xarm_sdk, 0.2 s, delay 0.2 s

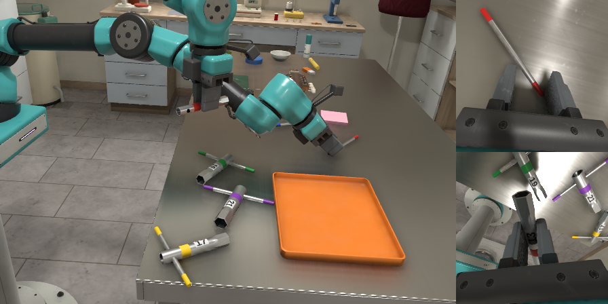R 700 -86 174, 0 -1 -100, 75 -66 0, 16. L 987 107 23, 73 18 -66, 23 -97 0, 42. Camera 847 -890 497, -10 88 -47, 99 15 6
right.set_servo_cartesian([700.3, -86.1, 174.3, 179.7, 0.1, 48.4])
right.set_gripper_position(142)
left.set_servo_cartesian([987.5, 106.9, 22.9, 179.9, -48.6, 13.6])
left.set_gripper_position(381)

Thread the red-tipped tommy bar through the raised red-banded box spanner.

right.set_servo_cartesian([700.4, -86.1, 174.5, 179.7, 0.2, 48.4])
right.set_gripper_position(3)
left.set_servo_cartesian([983.8, 122.2, 23.1, 179.8, -47.6, 15.6])
